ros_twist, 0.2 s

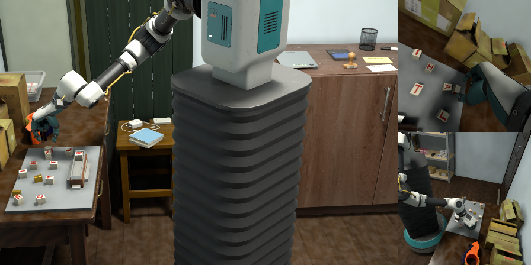R 306 -573 822, 0 1 -100, 67 -74 0, 20, tips 15 22 124, 15 71 125, 6 43 74, -10 40 66, -21 39 59. Base. Camera 1103 974 1712, -62 -63 -46, -72 70 1

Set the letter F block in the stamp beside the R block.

twist: {linear: {x: -0.006, y: -0.002, z: -0.027}, angular: {x: -0.02, y: 0.03, z: -0.04}}
gripper: {position: 0.020}
thumb: {thumb_x: 0.000, thumb_y: 0.000, thumb_z: 0.000}
index: {index_x: 0.000, index_y: 0.000, index_z: 0.000}
middle: {middle_x: 0.000, middle_y: 0.000, middle_z: 0.000}
ring: {ring_x: 0.000, ring_y: 0.000, ring_z: 0.000}
little: {little_x: 0.000, little_y: 0.000, little_z: 0.000}
cmd_vel: {linear: {x: 0.000, y: 0.000}, angular: {z: 0.00}}
